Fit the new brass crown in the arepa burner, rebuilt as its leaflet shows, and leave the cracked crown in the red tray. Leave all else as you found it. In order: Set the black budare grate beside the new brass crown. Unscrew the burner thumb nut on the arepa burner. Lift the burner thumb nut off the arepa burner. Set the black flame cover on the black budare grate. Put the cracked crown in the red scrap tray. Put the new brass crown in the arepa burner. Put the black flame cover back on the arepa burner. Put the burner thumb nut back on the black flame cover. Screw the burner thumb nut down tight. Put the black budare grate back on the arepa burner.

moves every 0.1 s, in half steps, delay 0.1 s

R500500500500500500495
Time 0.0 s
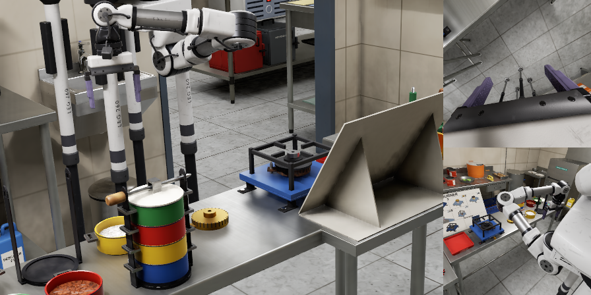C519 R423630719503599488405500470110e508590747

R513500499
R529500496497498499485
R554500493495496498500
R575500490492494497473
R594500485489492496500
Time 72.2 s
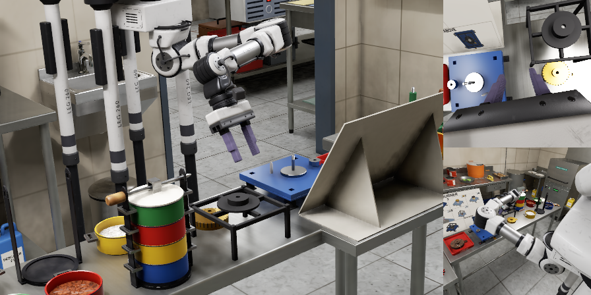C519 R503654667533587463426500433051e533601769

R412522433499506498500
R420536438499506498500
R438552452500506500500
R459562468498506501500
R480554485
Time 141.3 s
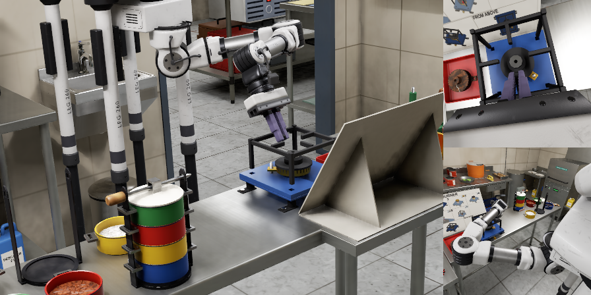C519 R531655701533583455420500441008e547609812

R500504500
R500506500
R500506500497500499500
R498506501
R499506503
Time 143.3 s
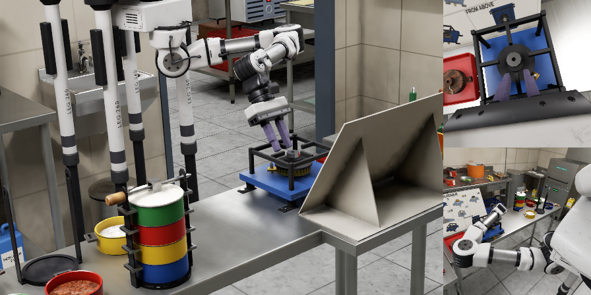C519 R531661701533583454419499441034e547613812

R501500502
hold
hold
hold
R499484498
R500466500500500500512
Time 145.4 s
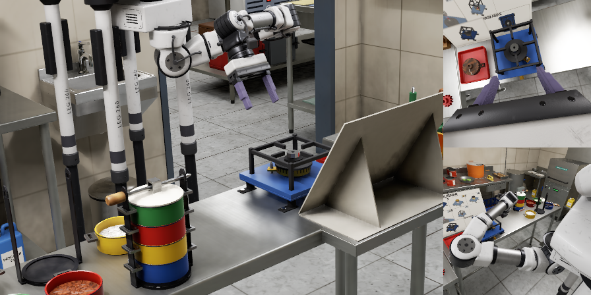C519 R519635717533583454419499441080e544599822

hold
hold
hold
hold
hold
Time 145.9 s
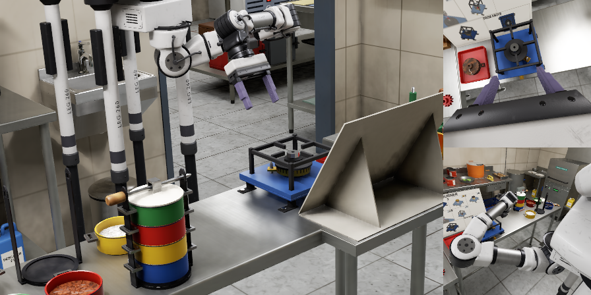C519 R520635717533583454419499441080e544599822

hold
hold
hold
hold
hold
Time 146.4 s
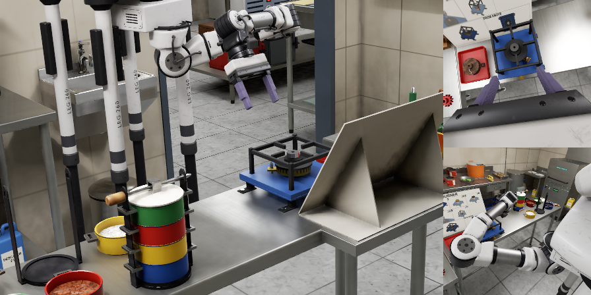C519 R520635717533583454419499441080e544599822

done
